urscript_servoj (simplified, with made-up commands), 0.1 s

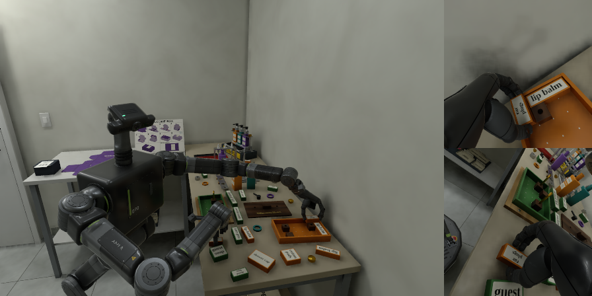R joints 72 8 -77 94 91 -71 -38, 338 132 24, 0 0 -100, -46 89 0, 38, tips 15 20 124, 24 74 125, 7 73 125, -10 40 66, -21 39 59. L joints 77 43 -65 51 58 -56 41, 697 432 47, 11 -16 -98, -88 -47 -2, 53, tips 16 -12 124, 24 -80 126, 6 -80 126, -10 -43 56, -22 -42 51. Torso joints 269. Base. Camera 717 -630 719, -39 86 -32, 91 41 0
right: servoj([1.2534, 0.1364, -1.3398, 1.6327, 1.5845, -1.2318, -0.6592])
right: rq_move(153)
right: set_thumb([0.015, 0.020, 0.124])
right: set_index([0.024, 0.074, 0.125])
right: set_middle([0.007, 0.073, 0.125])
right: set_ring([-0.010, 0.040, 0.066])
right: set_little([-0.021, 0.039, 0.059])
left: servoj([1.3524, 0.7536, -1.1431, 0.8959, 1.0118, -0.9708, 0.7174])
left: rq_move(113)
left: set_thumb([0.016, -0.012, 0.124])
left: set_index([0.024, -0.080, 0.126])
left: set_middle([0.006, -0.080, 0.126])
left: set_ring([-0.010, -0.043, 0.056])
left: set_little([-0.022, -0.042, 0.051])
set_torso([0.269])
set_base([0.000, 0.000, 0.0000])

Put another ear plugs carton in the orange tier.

right: servoj([1.2535, 0.1357, -1.3400, 1.6317, 1.5845, -1.2319, -0.6592])
right: rq_move(152)
right: set_middle([0.007, 0.074, 0.125])
right: set_little([-0.021, 0.038, 0.059])
left: servoj([1.3506, 0.7523, -1.1436, 0.8956, 1.0105, -0.9702, 0.7192])
left: rq_move(153)
left: set_thumb([0.015, -0.025, 0.123])
left: set_index([0.024, -0.075, 0.125])
left: set_middle([0.006, -0.073, 0.124])
left: set_ring([-0.010, -0.042, 0.056])
left: set_little([-0.021, -0.041, 0.051])
set_base([0.000, 0.000, 0.0001])
